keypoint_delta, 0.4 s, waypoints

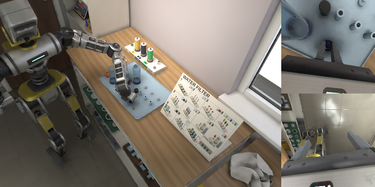R -608 813 582, 0 100 0, -67 0 -74, 110. L -61 1081 919, 22 93 30, 81 0 -58, 17. Base. Camera 1111, 0 74 67, 100 0 0

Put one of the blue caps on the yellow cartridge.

R500500500 L501388520493499505507499496 B500500500
